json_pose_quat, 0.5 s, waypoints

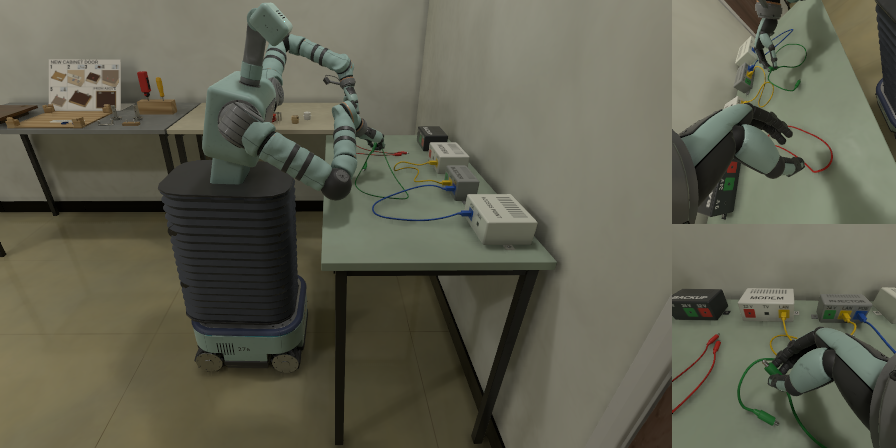R 503 83 901, 10 67 -74, 95 -29 -14, 7, tips 12 28 104, 20 48 105, 6 48 106. L 415 339 945, -5 9 -99, -53 84 10, 30, tips 13 -18 104, 20 -61 105, 5 -60 105. Base. Camera 379 -1266 1343, -1 87 -50, 100 1 0
{"right": {"position": [0.503, 0.083, 0.901], "rotation": [0.263, -0.763, -0.536, -0.248], "gripper": 0.007, "thumb": [0.012, 0.028, 0.104], "index": [0.020, 0.048, 0.105], "middle": [0.006, 0.048, 0.106]}, "left": {"position": [0.415, 0.339, 0.945], "rotation": [0.013, 0.274, -0.960, -0.049], "gripper": 0.030, "thumb": [0.013, -0.018, 0.104], "index": [0.020, -0.061, 0.105], "middle": [0.005, -0.060, 0.105]}, "base": [0.000, 0.000, 0.000]}

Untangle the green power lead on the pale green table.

{"right": {"position": [0.515, 0.134, 0.850], "rotation": [0.141, -0.748, -0.646, -0.059], "gripper": 0.000, "thumb": [0.014, 0.040, 0.101], "index": [0.019, 0.043, 0.103], "middle": [0.004, 0.042, 0.102]}, "left": {"gripper": 0.029, "thumb": [0.013, -0.019, 0.105]}}
